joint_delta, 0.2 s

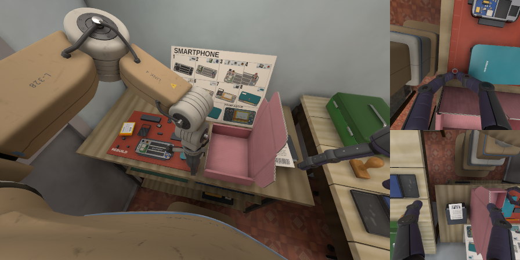R joints 148 39 -107 137 -70 44 99, 254 -241 276, 0 0 -100, 0 100 0, 126, tips 0 -74 146, 0 74 147. L joints 99 0 -116 109 -62 -1 29, 294 73 24, 0 -1 -100, 98 21 0, 2, tips 0 10 146, 0 -9 146. Torso joints 481. Base. Camera 94 17 541, 57 15 -80, 25 -97 0

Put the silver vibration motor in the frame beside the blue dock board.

L501517495518498495498502t500501500i500499500 B500500500
